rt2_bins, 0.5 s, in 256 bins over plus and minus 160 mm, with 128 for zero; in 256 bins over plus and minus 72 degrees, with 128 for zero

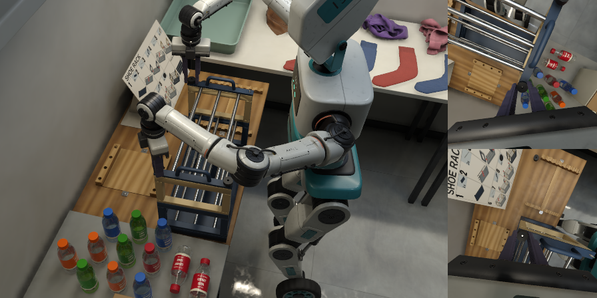R 497 -154 1061, 0 0 -100, -100 -1 0, 28. L 563 271 1060, 0 0 -100, -38 93 0, 28. Base. Camera 373 1164 2174, 0 -66 -75, -100 -4 4

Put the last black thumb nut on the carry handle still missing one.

0 128 128 129 128 128 158 168 128 128 129 128 128 157 170 128 128 128
